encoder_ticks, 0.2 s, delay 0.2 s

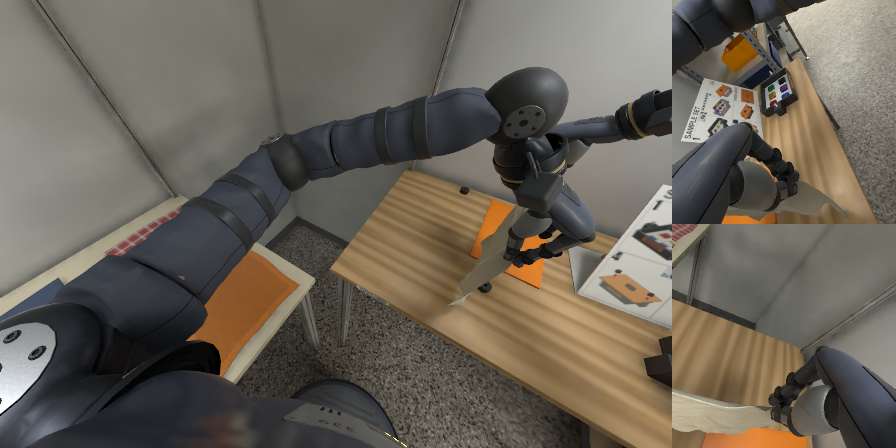R joints 103 46 -91 71 114 -69 -31, 639 -237 283, 0 0 -100, 57 82 0, 0, tips 13 37 125, 23 47 125, 7 50 126, -10 43 56, -22 42 51. L joints 88 2 -67 93 90 -75 -2, 399 -173 282, 0 0 -100, 4 100 0, 0, tips 15 -38 125, 23 -47 125, 8 -49 127, -10 -43 56, -22 -42 51. Torso joints 714. Base. Head 20 49. Camera 124 26 573, 62 23 -75, 34 -94 0
3216,2566,1017,2856,3348,1268,1691,0,13,37,125,23,47,125,7,50,126,-10,43,56,-22,42,51,3044,2071,1282,3108,3070,1189,2028,0,15,-38,125,23,-47,125,8,-49,127,-10,-43,56,-22,-42,51,714,0,0,2048,2276,2601

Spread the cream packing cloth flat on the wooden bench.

3221,2591,1016,2865,3364,1252,1661,0,16,54,120,22,42,123,6,43,123,-10,43,56,-21,41,52,3077,2035,1252,3087,3082,1217,2048,0,16,-53,120,22,-43,123,6,-41,123,-10,-43,56,-21,-41,51,715,0,0,2048,2276,2601
